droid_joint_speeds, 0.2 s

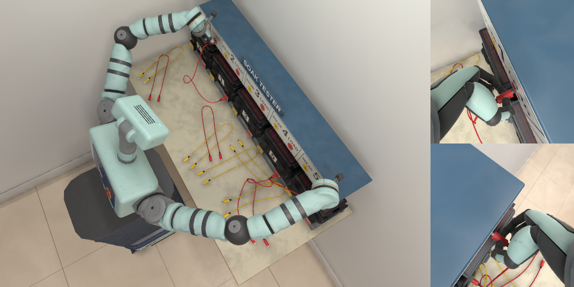R joints 127 75 -96 46 -113 114 -123, 661 -450 237, 26 56 -79, 3 -82 -57, 1, tips 15 29 90, 15 47 91, 5 37 53. L joints 135 78 -101 76 -110 103 -78, 659 341 237, 46 -48 -75, 9 -82 57, 3, tips 16 -27 90, 16 -46 92, 6 -38 53. Torso joints 109. Base. Camera 207 -456 1265, 20 32 -93, 87 -49 2

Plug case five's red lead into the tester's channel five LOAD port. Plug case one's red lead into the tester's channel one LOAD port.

[0.00, 0.00, 0.00, 0.00, 0.00, 0.00, 0.00, 1.00, 0.000, 0.000, 0.000, 0.000, 0.000, 0.000, 0.000, 0.000, 0.000, 0.00, 0.01, 0.00, 0.01, 0.00, 0.00, 0.00, 1.00, 0.006, -0.028, -0.021, 0.008, 0.020, -0.023, 0.000, 0.000, 0.000, 0.000, 0.000, 0.000, 0.00]
